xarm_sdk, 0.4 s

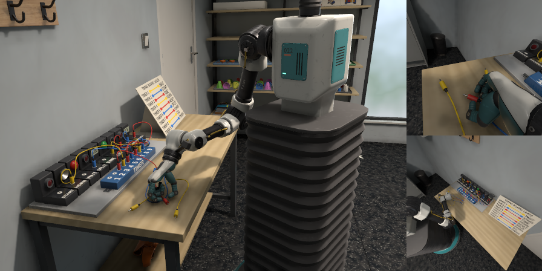R 393 -276 727, 11 41 -91, 96 -27 0, 12, tips 17 28 106, 17 66 108, 7 44 74, -10 40 66, -21 39 59. Base. Camera 976 501 1307, -66 -67 -34, -70 71 -3
arm.set_servo_cartesian([392.7, -276.2, 726.9, 179.9, -25.0, 74.6])
arm.set_gripper_position(103)
arm.move_thumb(17.4, 28.2, 106.3)
arm.move_index(17.4, 65.8, 107.6)
arm.move_middle(6.6, 43.9, 74.4)
arm.move_ring(-9.6, 40.1, 66.0)
arm.move_little(-20.9, 39.5, 59.2)
base.move(0.0, 0.0, 0.0)

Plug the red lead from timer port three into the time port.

arm.set_servo_cartesian([392.3, -276.3, 714.1, 180.1, -25.1, 74.9])
arm.set_gripper_position(100)
arm.move_thumb(17.3, 28.1, 106.6)
arm.move_index(17.5, 66.2, 107.7)
arm.move_middle(6.6, 44.0, 74.5)
arm.move_little(-20.7, 39.5, 59.3)
base.move(-0.1, -0.2, 0.0)
